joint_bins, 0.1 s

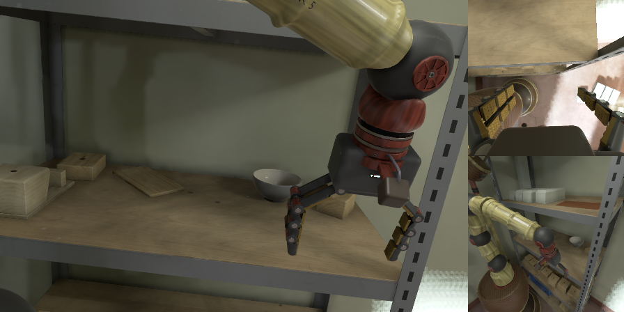R joints 28 -14 23 103 16 65 -79, 455 -143 92, 17 19 -97, 71 -71 -1, 132. Torso joints 61. Camera 21 -347 345, 67 69 -27, 73 -67 10

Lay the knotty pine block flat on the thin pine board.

128 128 128 128 128 129 128 255 121
